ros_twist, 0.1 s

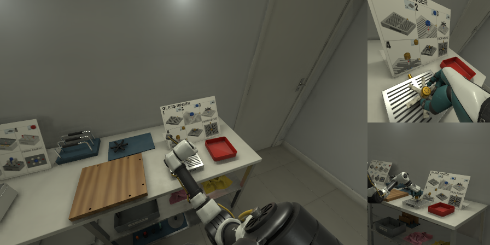R 500 -372 79, 30 10 -95, 32 -95 1, 23, tips 15 21 124, 15 73 125, 7 44 74, -10 40 66, -22 39 60. Base. Head -36 36. Camera 62 -55 705, 66 -47 -59, -58 -81 0

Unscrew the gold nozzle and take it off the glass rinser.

twist: {linear: {x: -0.004, y: 0.003, z: -0.005}, angular: {x: 0.02, y: -0.50, z: -1.96}}
gripper: {position: 0.023}
thumb: {thumb_x: 0.000, thumb_y: 0.000, thumb_z: 0.000}
index: {index_x: 0.000, index_y: 0.000, index_z: 0.000}
middle: {middle_x: 0.000, middle_y: 0.000, middle_z: 0.000}
ring: {ring_x: 0.000, ring_y: 0.000, ring_z: 0.000}
little: {little_x: 0.000, little_y: 0.000, little_z: 0.000}
cmd_vel: {linear: {x: 0.000, y: 0.000}, angular: {z: 0.00}}
head: {pan: 0.00, tilt: 0.00}
